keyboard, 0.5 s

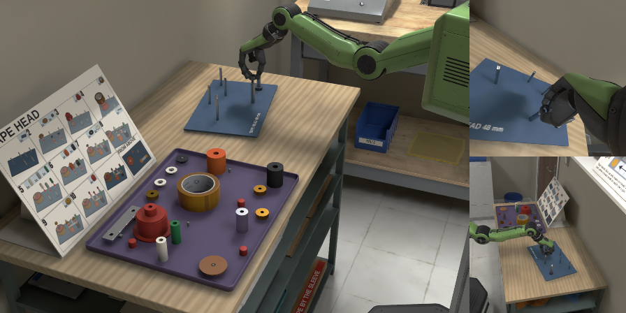R 41 811 1738, 1 100 0, -86 1 51, 16, tips 14 30 125, 24 61 125, 6 62 125, -10 43 56. Base. Camera 918, -1 54 84, 100 2 0

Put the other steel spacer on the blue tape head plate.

> f13 x15 index 0 -1 -1
